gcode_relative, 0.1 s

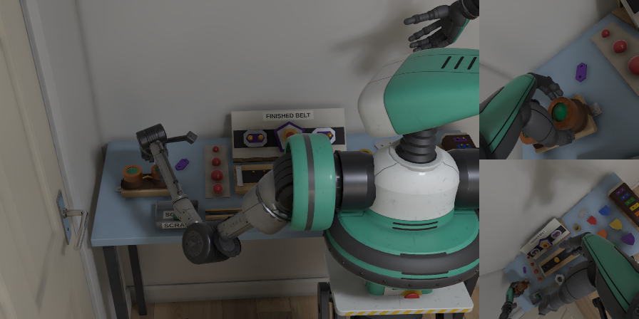R 440 -94 510, 10 91 -41, 57 -39 -73, 96, tips 15 -12 123, 21 106 124, 4 106 125, -13 107 122, -28 104 102. L 463 546 71, 0 1 -100, -99 -10 0, 63, tips 15 -8 124, 24 -85 125, 6 -85 125, -10 -40 61, -21 -40 55. Base. Camera -868 374 1171, 78 -3 -63, -4 -100 0

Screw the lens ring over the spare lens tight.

T2 G91 G1 X0.0 Y0.0 Z0.0 A0.1 B0.1 C12.0 S63.0
